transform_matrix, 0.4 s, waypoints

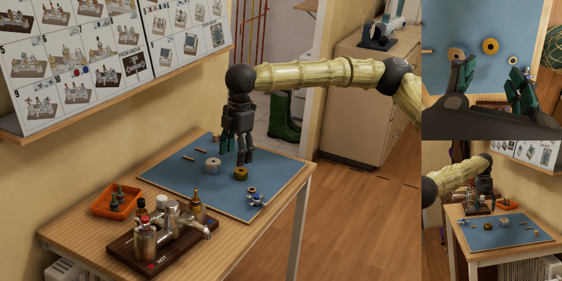R 766 -394 113, 1 1 -100, -77 64 0, 68. Base. Camera 577 797 781, 19 -87 -46, -97 -23 3
matrix: -0.640 -0.768 0.007 0.766 -0.768 0.640 0.006 -0.394 -0.010 -0.002 -1.000 0.113; gripper: 0.068
base: 0.000 0.000 0.000

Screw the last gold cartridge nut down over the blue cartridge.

matrix: -0.740 -0.672 0.007 0.753 -0.672 0.740 0.001 -0.434 -0.006 -0.004 -1.000 0.074
